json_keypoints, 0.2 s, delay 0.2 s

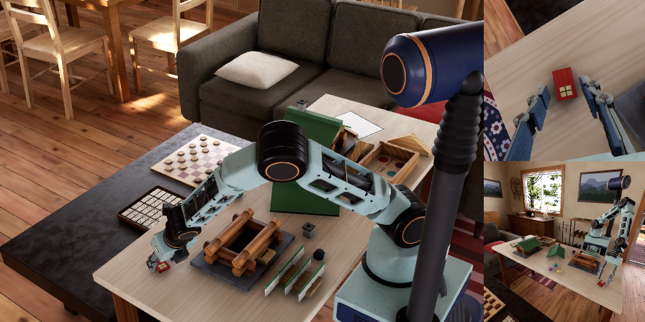R 585 209 36, 52 -17 -84, -31 -95 1, 52. Base. Camera -277 983 1093, 50 -67 -55, -81 -59 -3
{"arm": {"points": [522.8, 229.7, 136.0, 596.4, 243.0, 35.5, 574.4, 174.4, 36.1]}, "base": [0.0, 0.0, 0.000]}

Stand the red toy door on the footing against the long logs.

{"arm": {"points": [522.8, 229.3, 124.2, 596.5, 242.9, 23.8, 574.5, 174.3, 24.2]}, "base": [0.0, -0.1, 0.000]}
